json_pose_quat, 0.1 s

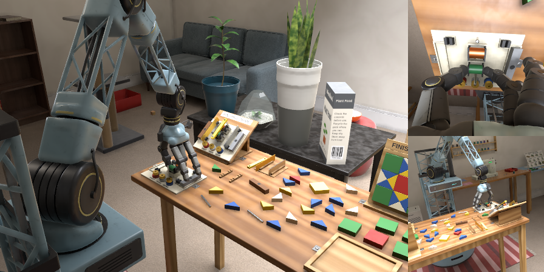R 603 291 53, -1 3 -100, 0 -100 -3, 32, tips 0 -30 176, 30 106 171, 0 26 178, -30 106 171. Base. Camera -212 -713 754, 64 65 -41, 71 -71 -2
{"arm": {"position": [0.603, 0.291, 0.053], "rotation": [0.015, -1.000, -0.002, 0.004], "gripper": 0.032, "thumb": [0.000, -0.030, 0.176], "index": [0.030, 0.106, 0.171], "middle": [0.000, 0.026, 0.178], "ring": [-0.030, 0.106, 0.171]}, "base": [0.000, 0.000, 0.000]}

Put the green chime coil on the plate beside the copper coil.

{"arm": {"position": [0.602, 0.290, 0.053], "gripper": 0.018, "thumb": [0.000, -0.028, 0.175], "index": [0.030, 0.106, 0.170], "middle": [0.000, 0.024, 0.177], "ring": [-0.030, 0.105, 0.171]}}
